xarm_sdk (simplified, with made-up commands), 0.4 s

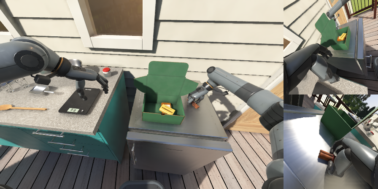R 583 -368 -2, 0 1 -100, -17 99 1, 11, tips 17 27 107, 26 66 108, 6 44 68, -13 40 60. L 449 194 239, -2 -1 -100, -55 84 0, 70, tips 17 -3 124, 27 -90 125, 6 -90 125, -16 -90 121. Base. Head -1 45. Camera 132 -2 542, 71 -1 -70, -2 -100 0
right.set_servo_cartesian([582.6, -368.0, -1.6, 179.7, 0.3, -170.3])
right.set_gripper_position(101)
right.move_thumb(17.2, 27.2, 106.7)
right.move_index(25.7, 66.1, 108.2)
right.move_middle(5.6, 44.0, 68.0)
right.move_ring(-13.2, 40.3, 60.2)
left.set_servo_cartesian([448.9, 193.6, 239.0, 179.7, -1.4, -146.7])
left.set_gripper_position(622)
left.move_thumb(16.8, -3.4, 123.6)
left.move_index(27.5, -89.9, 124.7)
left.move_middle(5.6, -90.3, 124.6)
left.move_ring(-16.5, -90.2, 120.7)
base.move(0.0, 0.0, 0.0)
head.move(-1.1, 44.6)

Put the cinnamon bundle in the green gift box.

right.set_servo_cartesian([581.9, -368.4, 17.5, 179.7, 0.4, -170.3])
right.set_gripper_position(0)
right.move_thumb(18.2, 31.3, 105.8)
right.move_index(25.7, 62.1, 107.1)
right.move_middle(5.6, 44.0, 63.6)
right.move_ring(-13.2, 41.3, 57.1)
left.set_servo_cartesian([448.9, 193.5, 239.0, 179.7, -1.4, -146.7])
left.set_gripper_position(621)
left.move_thumb(16.0, -3.4, 123.5)
left.move_index(27.7, -90.1, 124.8)
left.move_middle(5.6, -90.5, 124.6)
left.move_ring(-16.7, -90.3, 120.8)
